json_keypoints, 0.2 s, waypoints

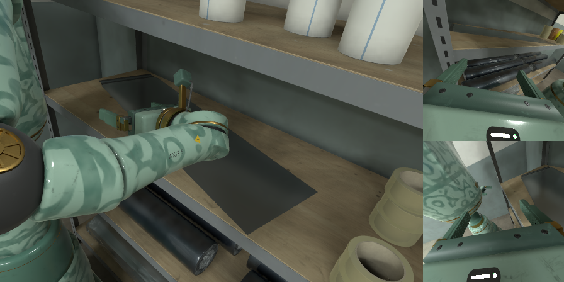R 216 -299 1120, 5 98 -19, 99 -8 -14, 110. L 157 311 909, 82 -56 -11, -57 -82 -4, 110. Camera -99 -738 1397, 68 50 -54, 64 -76 11
{"right": {"points": [209.7, -416.5, 1142.2, 151.9, -293.6, 1128.6, 280.2, -304.0, 1110.6]}, "left": {"points": [58.8, 378.4, 921.6, 120.0, 257.4, 906.4, 194.1, 364.1, 911.0]}}

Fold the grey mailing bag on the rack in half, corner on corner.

{"right": {"points": [209.8, -416.4, 1141.8, 151.9, -293.6, 1128.7, 280.2, -303.8, 1110.6]}, "left": {"points": [58.8, 378.4, 901.9, 120.0, 257.4, 886.6, 194.1, 364.1, 891.2]}}
